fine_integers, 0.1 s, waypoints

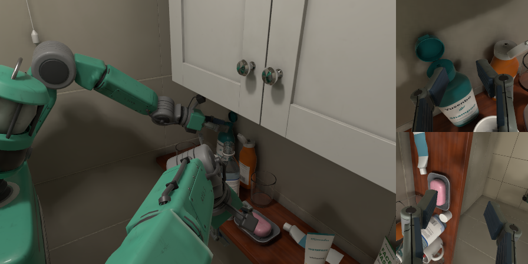R 477 -244 1301, 50 5 -87, -87 4 -49, 62. L 703 146 1335, 90 -27 -34, -28 -96 1, 39. Camera 171 -621 1764, 44 78 -44, 87 -49 0
47742,-24422,130083,-18795,19335,-4459,6176,70314,14627,133483,24185,-3434,16959,3892

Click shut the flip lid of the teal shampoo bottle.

47756,-24400,130083,-18797,19337,-4458,6178,69439,14579,133565,24153,-3389,16965,3886
